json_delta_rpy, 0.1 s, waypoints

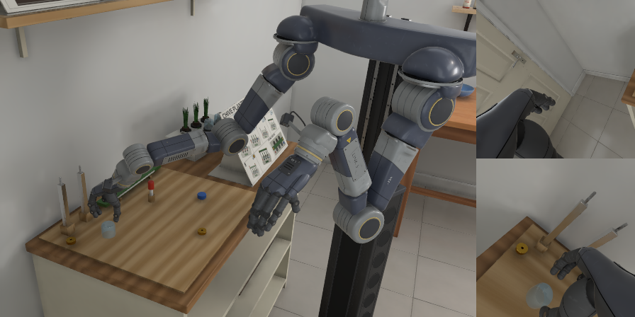R 605 -390 80, 0 0 -100, 52 -85 0, 50, tips 15 14 125, 24 79 125, 6 80 126, -10 40 66, -22 39 60. L 429 145 324, 0 0 -100, -100 0 0, 96, tips 15 12 123, 21 -106 124, 4 -106 125, -13 -107 122, -28 -104 102. Base. Camera 959 704 835, -54 -71 -45, -81 58 5

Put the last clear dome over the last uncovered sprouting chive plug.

{"right": {"position": {"x": 1.6, "y": -1.2, "z": -2.0}, "rotation": {"roll": 0.0, "pitch": -0.5, "yaw": 0.1}, "thumb": {"thumb_x": -0.3, "thumb_y": -0.3, "thumb_z": 0.0}, "index": {"index_x": 0.0, "index_y": -0.3, "index_z": 0.0}, "middle": {"middle_x": 0.0, "middle_y": 0.1, "middle_z": 0.0}, "ring": {"ring_x": 0.0, "ring_y": 0.0, "ring_z": -0.2}, "little": {"little_x": 0.2, "little_y": 0.1, "little_z": 0.0}}, "left": {"position": {"x": -0.7, "y": -0.6, "z": 0.1}}, "base": {"forward": -0.2, "left": 0.0, "turn_left": 0.0}}
